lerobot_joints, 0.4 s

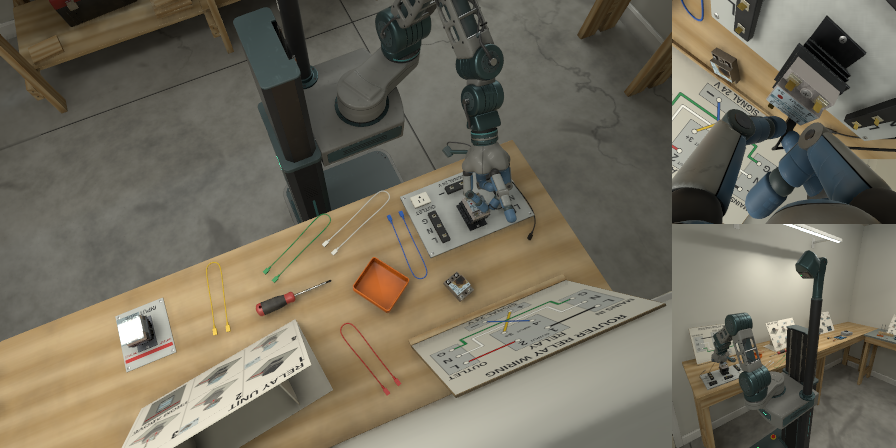R joints -25 106 16 120 13 2 -77, 211 -438 962, -13 -68 -72, 98 -18 0, 1, tips 0 -10 157, -24 0 96, 0 10 156, -126 0 136. Torso joints 573. Base. Camera -241 -755 1996, 8 38 -92, 92 -37 -7
{"j1.pos": -24.6, "j2.pos": 105.9, "j3.pos": 15.6, "j4.pos": 119.7, "j5.pos": 13.2, "j6.pos": 2.5, "j7.pos": -76.7, "grip.pos": 0, "thumb_x.pos": 0.0, "thumb_y.pos": -10.0, "thumb_z.pos": 156.9, "index_x.pos": -24.1, "index_y.pos": 0.0, "index_z.pos": 95.9, "middle_x.pos": 0.0, "middle_y.pos": 9.6, "middle_z.pos": 155.5, "ring_x.pos": -126.2, "ring_y.pos": 0.0, "ring_z.pos": 135.8, "t1.pos": 573.3, "forward.pos": 0.0, "left.pos": 0.0, "turn_left.pos": 0.0}

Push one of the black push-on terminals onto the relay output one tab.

{"j1.pos": -24.6, "j2.pos": 105.8, "j3.pos": 16.9, "j4.pos": 120.0, "j5.pos": 13.2, "j6.pos": 0.9, "j7.pos": -76.2, "grip.pos": 0, "thumb_x.pos": 0.0, "thumb_y.pos": 0.9, "thumb_z.pos": 150.3, "index_x.pos": -24.4, "index_y.pos": 0.0, "index_z.pos": 95.8, "middle_x.pos": 0.0, "middle_y.pos": -0.1, "middle_z.pos": 150.0, "ring_x.pos": -126.5, "ring_y.pos": 0.0, "ring_z.pos": 135.0, "t1.pos": 573.2, "forward.pos": 0.0, "left.pos": 0.0, "turn_left.pos": 0.0}
